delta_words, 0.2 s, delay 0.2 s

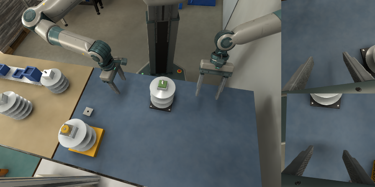R -180 715 434, 12 99 -3, -29 0 -96, 80. L 257 695 342, -12 87 -49, -97 0 24, 80. Camera 875, -9 88 46, 100 10 0

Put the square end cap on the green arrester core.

R left 115 down 46 near 23 tipnear 1 cw 2 tipright 4 L right 0 tipaway 0
